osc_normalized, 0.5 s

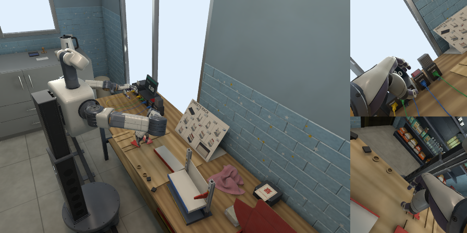R 353 -246 110, 5 4 -100, -100 -1 -5, 26, tips 15 19 124, 15 75 125, 6 44 74, -10 40 66, -21 39 60. L 588 239 192, 53 -31 -79, -73 31 -61, 64, tips 15 -7 124, 24 -86 126, 6 -87 125, -10 -40 66, -22 -39 60. Base. Camera -315 -1251 1176, 57 60 -57, 75 -66 6

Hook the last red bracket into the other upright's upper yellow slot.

[0.056, 0.566, -0.155, 0.359, 0.138, 0.262, 0.46, 0.000, 0.000, 0.000, 0.000, 0.000, 0.000, 0.000, 0.000, 0.000, 0.000, 0.000, 0.000, 0.000, 0.000, 0.000, 0.000, 0.000, 0.000, 0.000, 0.000, 0.000, -0.34, 0.000, 0.000, 0.000, 0.000, 0.000, 0.000, 0.000, 0.000, 0.000, 0.000, 0.000, 0.000, 0.000, 0.000, 0.000, 0.000, 0.000, 0.000]
